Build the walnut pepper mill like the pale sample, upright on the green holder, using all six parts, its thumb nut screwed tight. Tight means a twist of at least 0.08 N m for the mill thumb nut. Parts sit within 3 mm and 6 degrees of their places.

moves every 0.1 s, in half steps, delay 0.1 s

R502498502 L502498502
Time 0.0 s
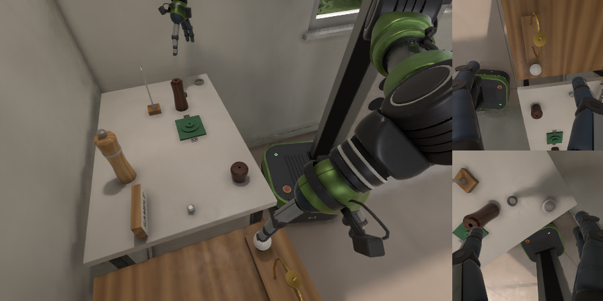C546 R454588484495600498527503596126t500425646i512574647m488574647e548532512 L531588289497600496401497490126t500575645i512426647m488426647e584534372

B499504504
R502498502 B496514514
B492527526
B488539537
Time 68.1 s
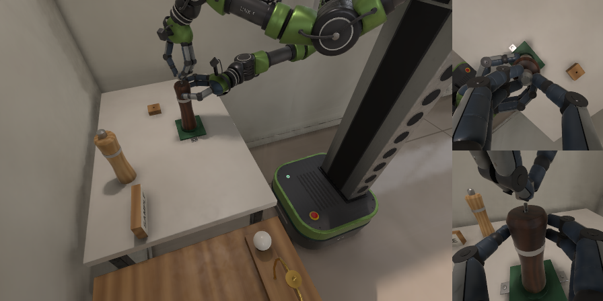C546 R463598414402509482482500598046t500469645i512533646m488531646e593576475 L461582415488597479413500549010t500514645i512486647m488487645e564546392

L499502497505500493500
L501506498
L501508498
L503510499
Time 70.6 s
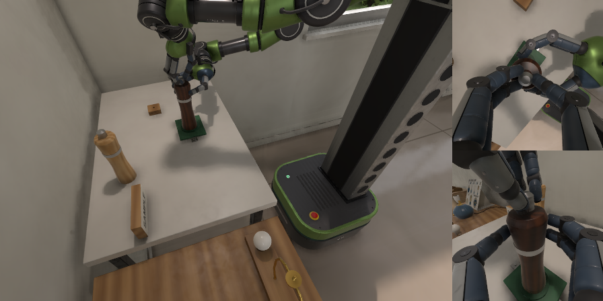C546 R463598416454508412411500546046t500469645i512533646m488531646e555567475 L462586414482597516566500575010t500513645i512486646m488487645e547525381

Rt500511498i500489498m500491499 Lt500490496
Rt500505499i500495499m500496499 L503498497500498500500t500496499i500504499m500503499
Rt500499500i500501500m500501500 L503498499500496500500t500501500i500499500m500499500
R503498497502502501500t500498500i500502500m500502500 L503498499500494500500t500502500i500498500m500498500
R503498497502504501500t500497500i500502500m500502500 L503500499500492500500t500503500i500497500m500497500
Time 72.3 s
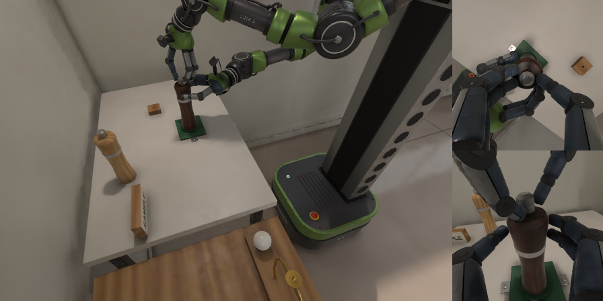C546 R463598414403508478478500598054t500464645i512535646m488534646e592576474 L462586415488597480416501554025t500522646i512479647m488479647e565547391

L501498498
hold
hold
Rt500503500i500497500m500497500 L503498499500502500500t500496500i500504500m500504500
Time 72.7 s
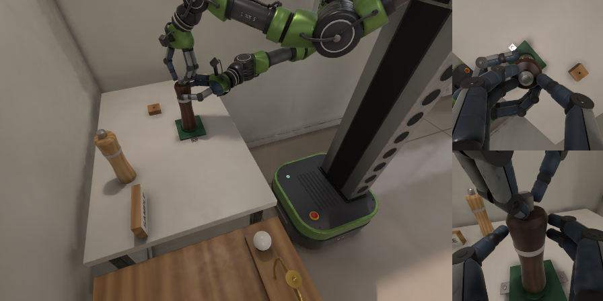C546 R463598414402509481481500598054t500464645i512535647m488534646e593576475 L462586415488597479413500549025t500522646i512479647m488479647e565547392

R503498499500498500500t500504500i500495500m500495500 L503498499500504500500t500495500i500505500m500506500
Rt500504500 L503498499500506500500t500495500i500505500m500506500
R503498499500492500500t500505499i500496499 L503498497500512500500t500499500i500501500m500502500
R502498501499474502500t500518496i500486497m500488497 L506498496500548500500t500493497i500506498m500505498
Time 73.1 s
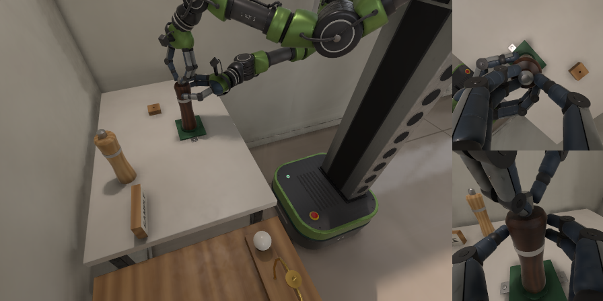C546 R463598414402509481481500598049t500466645i512533647m488531646e593576475 L462586415488597479414500551016t500517646i512483647m488485647e565547392

R500498504502452501500t500528490i500477494m500479494 L508498497500592500500t500486493i500512495m500511495
R499498508502436501500t500526491m500479494 L509500495500628500500t500481490i500516493m500515493
R498498510502426501500t500524492 L506498496502644501500t500482491i500515494
R495498511500422500500t500521494i500479495m500481495 L504496495502652501500t500480490i500516493m500515493
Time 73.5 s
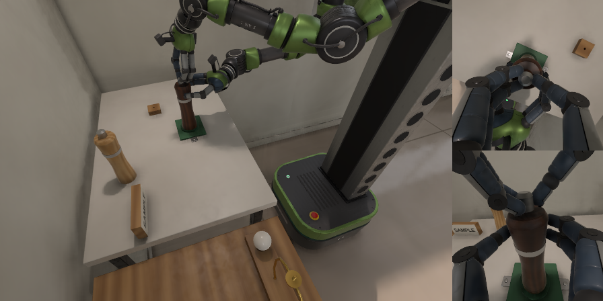C546 R463598414411508456456499590045t500470644i512532646m488531646e589576474 L462587415480597486450502587009t500513643i512486646m488488645e566548387

R493498510500422500500t500520495i500480496m500482496 L502496495503652499500t500479489i500518492m500517492
R493498510501428498500t500518495i500481496m500483496 L502496496504642500500
R496498509501434498500i500482496 L502496496505628498500
R499498506501444498500t500517496i500483496m500485497 L503494497503608497500t500479489i500518492
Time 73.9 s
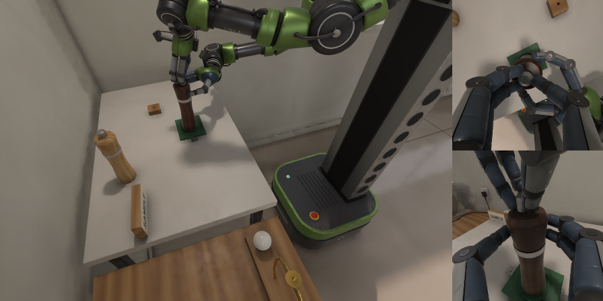C546 R462598415437508423422499563045t500469644i512532647m488531646e570573474 L462587414476597506531502595008t500513643i512486645m488488645e557540382

R502496505500464500500t500516496 L505494498503572499500
R504496502i500484496m500486497 Lt500478488i500518492m500518492
Rt500515497
R505496498502498501500
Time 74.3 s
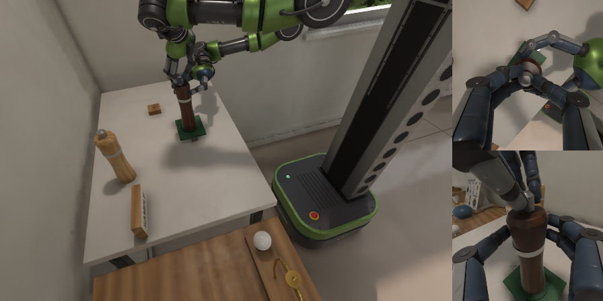C546 R462598415454508412411500546045t500469644i512533647m488531646e556567475 L462587414481597516565500576008t500513643i512487645m488488645e547526381

L505494498
hold
Rt500513497i500486497m500488497 Lt500480490i500517493m500516493
Rt500506499i500494499m500494499 Lt500491496i500508497m500507497
R503498499500502500500t500499500i500501500m500501500 L503496499500496500500t500501500i500499500m500499500
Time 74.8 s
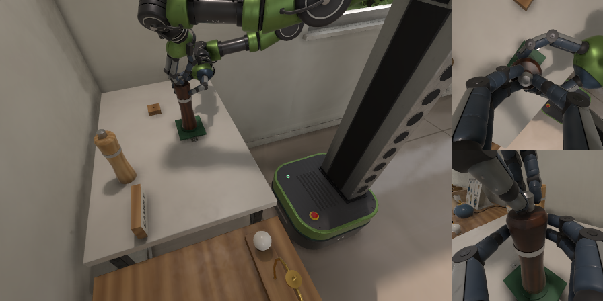C546 R462598415455509411411500546046t500469645i512533647m488531646e555567475 L462587414482597516566500575008t500513643i512486646m488488645e547526381

Rt500498500i500502500m500502500 L505496498500494500500t500502500i500498500m500498500
R503498497500504500500t500497500i500502500m500503500 L505496498500492500500t500502500i500497500m500497500
R506498496501518503500 L504498500500468500500t500502500
R507498494501536503500i500501500m500501500 L504498502500432500500m500498500
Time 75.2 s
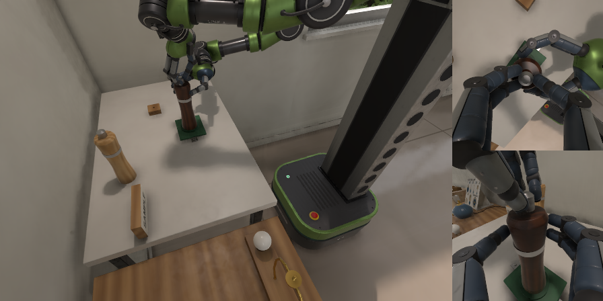C546 R462598415452509413412500548052t500466645i512536647m488534646e557568474 L462586414481597515561500580015t500516644i512483646m488485645e549528381

R509498493500554500500 L505500502500396500500
R512496492498568499500t500499500 L507498503500370500500
R512496492497574501500i500499500 L507496505502354501500
R512496492499578502500i500499500 L502496505502348501500
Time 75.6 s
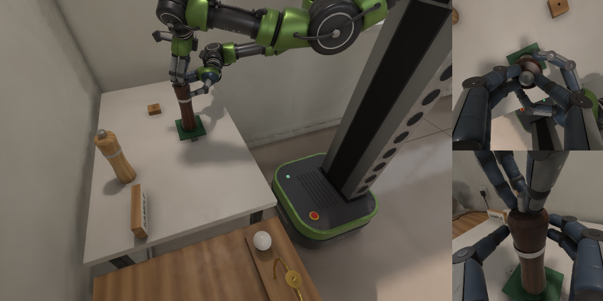C546 R463598414429509430430500571053t500466645i512536647m488534646e571573474 L462587414477597501509501600017t500517644i512483646m488484645e557540382

R508498492499580502500 L499496506501346503500i500499500m500498500
R508498492499580502500 L498498505500346504500t500501500i500498500
R507498494497570501500 L496496505500368504500
R508498497500546500500t500499501 L497496503499414506500
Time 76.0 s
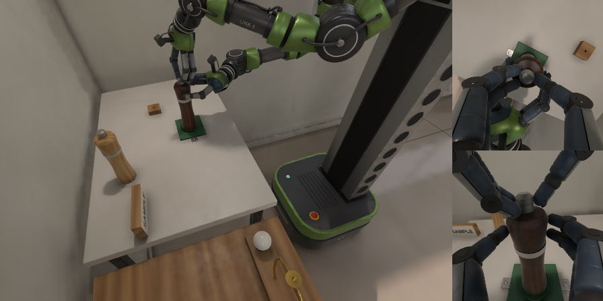C546 R463598414404508472472500596053t500465645i512535647m488534646e591576474 L462587415486597482423501564019t500518644i512481646m488482645e565547390

R507500499500522500500 Lt500501501
Rm500501500 Lt500502501m500498501
Lt500503501i500499501
Lt500502501
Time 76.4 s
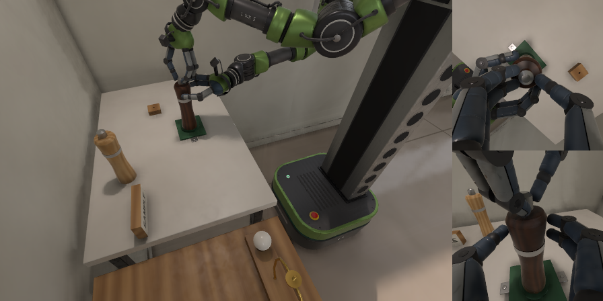C546 R463598414402509481481500598054t500464646i512535647m488535646e593576475 L461586415488597479413500549022t500520645i512480646m488481646e565547392

Rt500504500i500496500m500497500 Lt500499501i500502501m500502501
Rt500505500i500495500m500495500 L503498499500502500500t500497500i500505500m500504500
R501498498500498500500i500495500 L503498499500504500500t500496500i500505500m500505500
Rt500511497i500492498m500493498 L503498497500506500500t500495500i500505500m500505500
R501498498500494500500t500522493i500482495m500485496 L503498497500510500500t500499499i500502499m500501499
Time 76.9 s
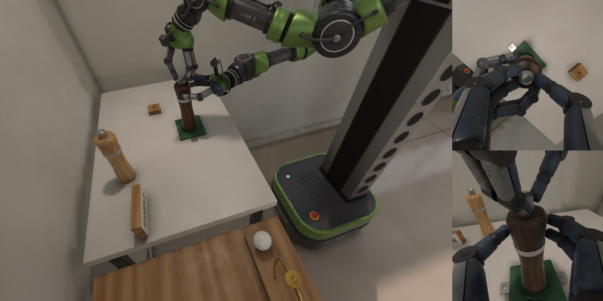C546 R463598414402508481481500598049t500467646i512533647m488532647e593576475 L462586415488597479413500550017t500518645i512483647m488483647e565547392

R502496501500476500500t500526491i500479494m500481495 L505500498501544498500t500491496i500508497m500507497
R500496504500454500500t500522493i500481495m500483496 L508500497501588498500t500488494i500511495m500509496
R499498508500436500500t500521494i500480495 L509498495500624500500t500490496i500509496m500507497
R498498510502428501500t500519495i500482496m500484497 L506498496502644501500t500487494i500512495m500509496
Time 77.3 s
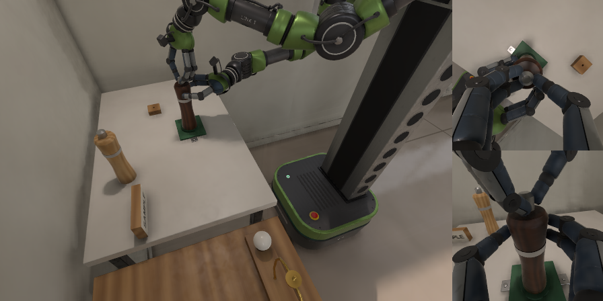C546 R463598414405509470470500595045t500470645i512533646m488531646e592576474 L462587415485597482426501567010t500514644i512486646m488488645e566548389

R495498511500424500500t500518495m500485497 L504498495502652501500t500483492i500515494m500511495
R493498510500422500500t500517495i500483496m500486497 L504496495504654500500t500480490i500517492m500514494
R494498508500426500500t500517496i500484497 L502496496504644500500t500477488i500520491m500517493
R494498508500434500500t500516496 L502496496504630500500t500475486i500522489m500520491
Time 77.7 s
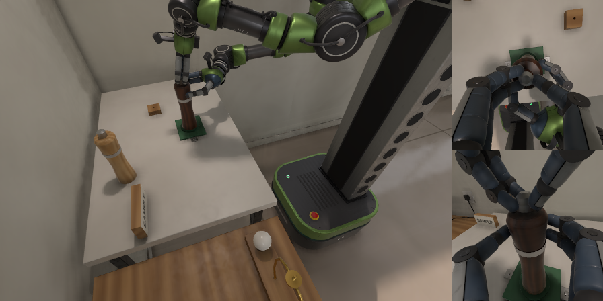C546 R463598415425508434434499575046t500469645i512533646m488531646e577574473 L462587414476597498500502600009t500514643i512486646m488489644e560544383

R498498505501442498500 L503496497503610499500
R500496504501460498500m500487497 L507494499503574499500
Li500521490
L507494499501516498500
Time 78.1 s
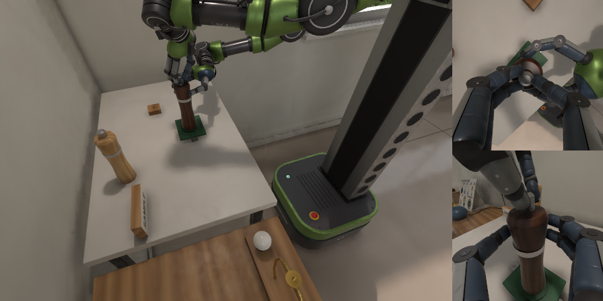C546 R462598416453508412412500547046t500469645i512533647m488531646e556567475 L462587414480597515563501578008t500513643i512487645m488488645e548527381

hold
Lt500481490i500517492m500515493
L504496500t500484493i500514494m500513495
hold
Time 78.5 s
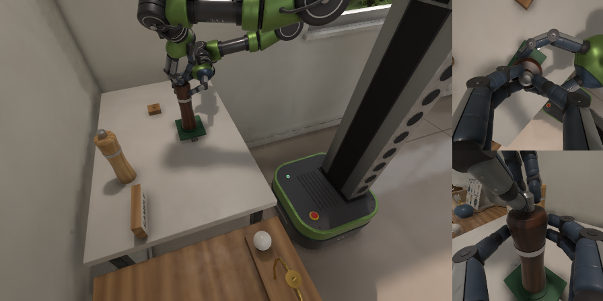C546 R463598415455509411411500546046t500469645i512533647m488531646e555567475 L462587414482597515566501575008t500513643i512487645m488488645e547525381

hold
R503498497t500515497i500485497m500488498 L504496500502498501500t500484493m500512495
Rt500507499i500493499m500494499 Lt500492497i500507498m500506498
R503498497500502500500t500499500i500500501m500501500 L505496498502496501500t500501500i500499500m500499500
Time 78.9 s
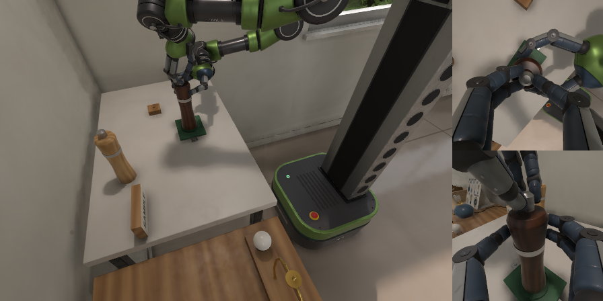C546 R462598416454509411411500546046t500469645i512533647m488531646e555567475 L462587414482597515566500576009t500514643i512487646m488488645e547525381

Rt500498500i500502500m500502500 L505496498502494501500t500502500i500499500m500498500
R503498497499506502500t500497500i500502500m500502500 L504498500500488500500t500503500i500498500m500497500
R506498496501522503500 L504500500500456500500
R509498495500542500500t500499500m500501500 L506500502500420500500i500499499
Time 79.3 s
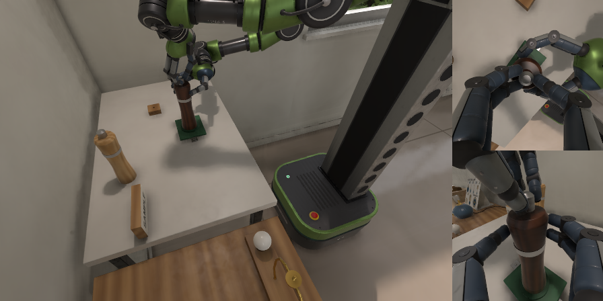C546 R462598415453509412412500547051t500467645i512535647m488533646e556568474 L462586414481597515563500578014t500516644i512484646m488486645e548527381

R512498492500560500500t500499500 L507498503500386500500m500499500
R512496492499570502500t500498500i500499499 L507496505502364501500
R512496492499576502500 L505496504502352501500
R510496491497578501500 L502498505501348503500i500498500m500499500
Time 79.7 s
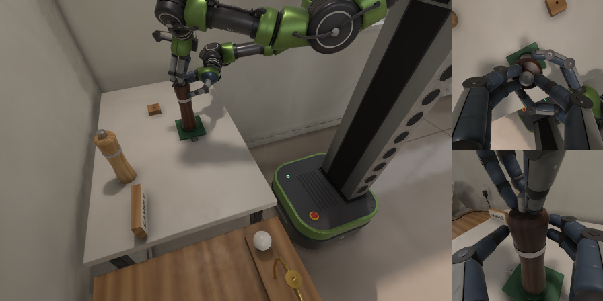C546 R463598415431509429428499570053t500465645i512536647m488534646e573573474 L462587414477597502513501599016t500518644i512483645m488485645e558541382

R508498491497580501500 L498498505501346503500m500498500
R508498492497580501500 L496498505500348504500
R509500495500562500500 L496496505500382504500m500499500
R507500499500538500500 L497496503499430506500
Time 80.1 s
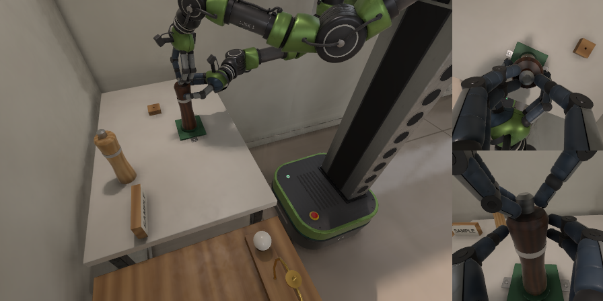C546 R463598414405508471470500596054t500464645i512535646m488534646e592576474 L462587415486597482425501566018t500518644i512482645m488483645e565547390

L500496500498470504500t500501501i500499501m500499501
R503498499 Lt500502501m500498501
Lt500503501i500498501m500497501
hold
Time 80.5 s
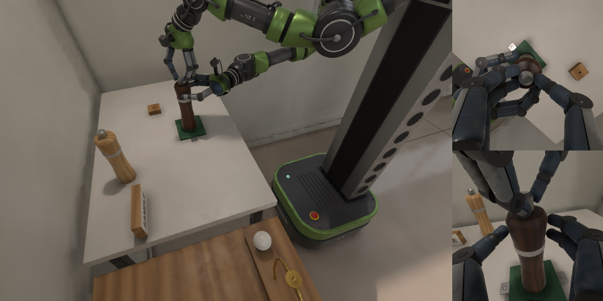C546 R463598414402508481481500598054t500464645i512535646m488534646e593576475 L462586415488597479413500549020t500519644i512481646m488482646e565547392

Rt500504501i500495501m500496501 Lt500497501i500505500m500503501
L503498499500502500500t500497501i500505500
R503498499500498500500t500502500i500499500m500499500 L503498499500504500500t500496500i500505500m500504500
R503498499500496500500t500509497i500493498m500494498 L503498497500506500500t500499500i500501500m500501500
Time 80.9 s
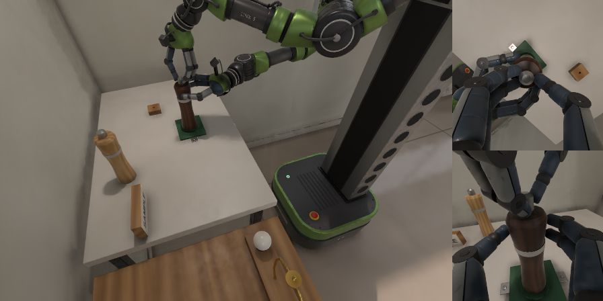C546 R463598414402508481481500598049t500466646i512533647m488532647e593576475 L462586415488597479413500550017t500518646i512484647m488483647e565547392

R503498499500490500500t500520494i500485496m500486496 L503498497500518500500t500491496i500507497m500506497
R501498503500470500500t500523492i500481495m500482495 L506500496500558500500t500486494i500511496m500511496
R500498504502448501500t500521494m500483496 L508500497500600500500t500490496i500508497m500508497
R497498507502432501500t500521494i500480495m500482496 L508498497500632500500t500490496i500509497m500508498
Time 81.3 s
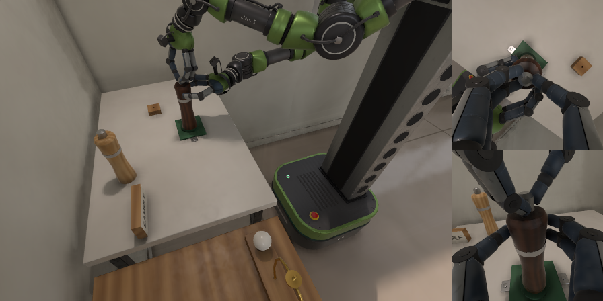C546 R463598414404508472472500596045t500469644i512532646m488531646e592576474 L462587415485597481424501565010t500514644i512486646m488487645e565547390

R496498509502426501500t500520495i500481496 L506498496502646501500t500487494i500511496m500509497
R493498510500422500500t500519495m500483496 L504498495503654499500t500485493i500513495m500511496
R493498510500424500500i500482496 L502498495504652500500t500483492i500514494m500513495
R494498508501428498500t500519495i500483496m500485497 L502496496504638500500t500481491i500516493m500515494
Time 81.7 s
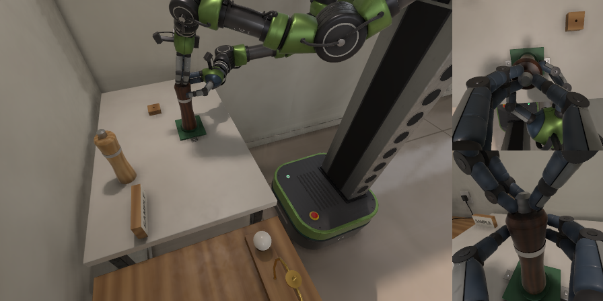C546 R463598415424508436435499576045t500469644i512532646m488530646e581575473 L462587414476597497496502600009t500513643i512487646m488487645e562546384

R495498507501436498500t500518495i500484496m500486497 L502496496504624500500t500480490i500517493m500516493
R499498506501448498500 L505496498503600499500
R503498503501466498500t500517496i500484497 L507496499503564499500i500516493
R504498502 Lm500515493
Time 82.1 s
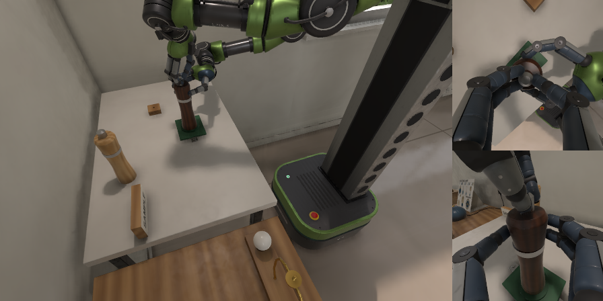C546 R462598415450508414413500550045t500469644i512532646m488530646e560569474 L462587414480597514559501580008t500513644i512487646m488487645e550531381

hold
Lt500483492i500514494m500514494
Rm500486497 Lt500488495i500510496m500510496
R503498499t500516496
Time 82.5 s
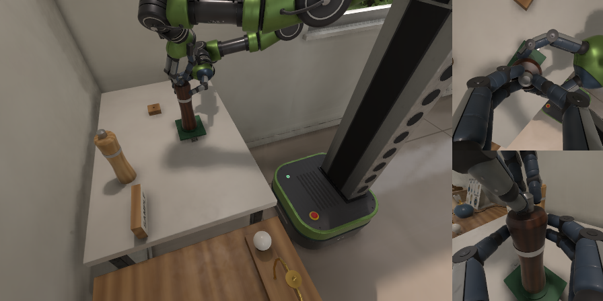C546 R463598415455509411411500546045t500469644i512532646m488531646e555567475 L462587414481597516566500576009t500513644i512487646m488487645e547526381

L503496499
Rt500509499i500491499m500492499 Lt500493497i500506498m500506498
R503498499499502502500t500501500i500499500m500499500 L503496497500498500500t500499500i500501500m500501500
Rt500499500i500501500m500501500 L505496498500496500500t500501500i500499500m500499500
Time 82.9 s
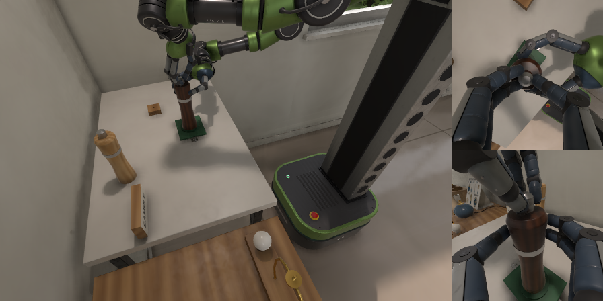C546 R462598416454509411411500546047t500468645i512533647m488531646e555567475 L462587414482597516565500576010t500514644i512486646m488487645e547525381

R503498497500504500500t500498500i500502500m500503500 L505496498500494500500t500502500i500498500m500497500
R503498497500512500500t500498500i500502500 L504498500500476500500t500503500i500497500m500496500
R507498494500530500500 L504498502500442500500
R509498493500548500500 L505500502500406500500
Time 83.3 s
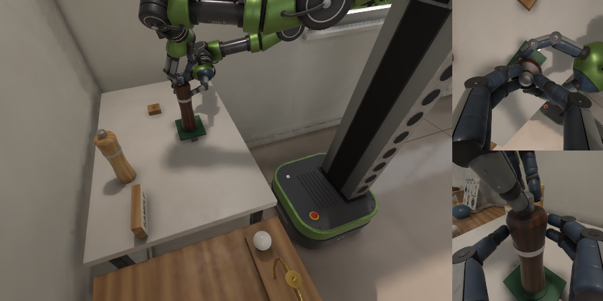C546 R462599415449509415414500552051t500466645i512535647m488534646e559569474 L462587414480597513555500584017t500518644i512483646m488483645e550530381

R512496492500564500500 L507498503500376500500t500501500i500497500m500498500
R512496492499572502500t500499500m500501500 L507498505502358501500t500501500
R512496492499578502500 L504496506501350503500
R509496493499580502500i500499500 L499498506501346503500t500502501m500499501
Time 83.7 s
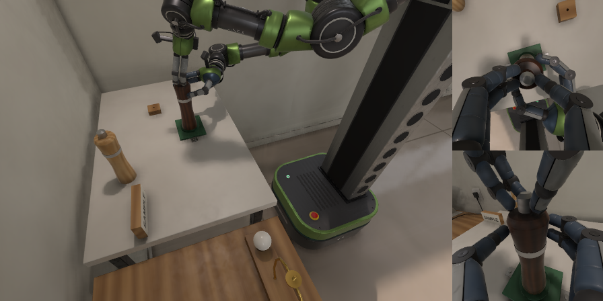C546 R463598414421509440440499580053t500465645i512536647m488534646e580575473 L462587414478597495483501598020t500519644i512481646m488482646e562545384

R508498492497580501500 L498498505500346504500t500502501i500499500m500498501
R508498492497574501500 L496496505500358504500t500502501
R509500495500552500500 L496496505499400506500
hold
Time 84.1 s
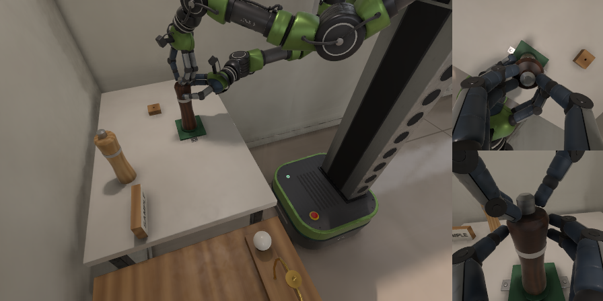C546 R463598414403509477477500597053t500465645i512535647m488535646e592576474 L462587415488597480417501557023t500521645i512480646m488480646e565547391

R504498500 L500498500498480504500t500501500
hold
R501498498499502502500
Rt500499501
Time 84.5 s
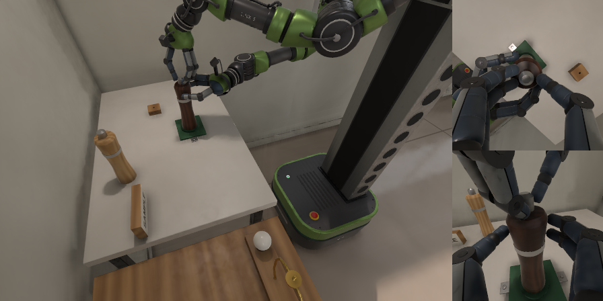C546 R463598414402509481481500598053t500465645i512535647m488535646e593576475 L462587415488597479413500549024t500521646i512480646m488480646e565547392

hold
hold
R503498499t500501500i500499500m500499500 Lt500499500
R503498499500498500500t500503499i500497499m500498500 L503498497500502500500t500495500i500505500m500505500
Rt500514497i500489498m500490499 L503498497500504500500
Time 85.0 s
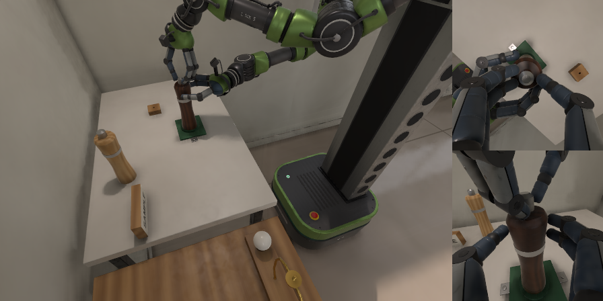C546 R463598414402508482481500598052t500465645i512534647m488534646e593576474 L462587415488597479413500549022t500520646i512481646m488480647e565547392

R503498499500496500500t500503500i500498500m500498500 L503498497500506500500t500495500m500505500
R503498499500494500500t500513497i500489498m500491498 L503498499500514500500t500498500i500501500m500502500
R501498503500474500500t500523493i500480496m500482496 L505498498500550500500t500492497i500506498m500505498
R500498504502454501500t500525491i500478494m500480495 L506500496500590500500t500486494i500511496m500510496
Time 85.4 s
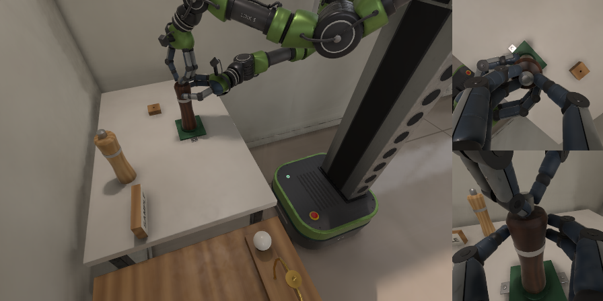C546 R463598414403508477477500597046t500469644i512533646m488531646e593576474 L462587415486597480418501558013t500515645i512484646m488485646e565547391

R499498508502434501500t500524492i500477494m500480495 L507500494500626500500t500488495m500508497
R496498509502426501500t500521494i500480495m500482496 L507498494503644499500t500488494m500508497
R495498511501422498500t500519495i500481496m500483496 L504498495503652499500t500486494i500510496m500509497
R493498510501422498500t500518495i500482496m500484496 L503498497504654500500t500485493i500512495m500510496
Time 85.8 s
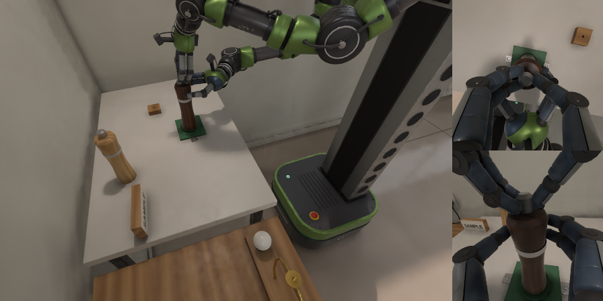C546 R463598414416508446446499584045t500470644i512532646m488531646e586576474 L462587414478597491469502595009t500513644i512486646m488487645e565548386

R493498510501428498500i500483497m500486497 L503496497504642500500t500483492i500514494m500513495
R496498509500434500500t500517496i500484497 L503496497504628500500t500481490i500516493m500514494
R497498507500444500500t500516496m500487497 L504496495503608499500m500515494
R500498504501462498500 L506496496503572499500t500480490
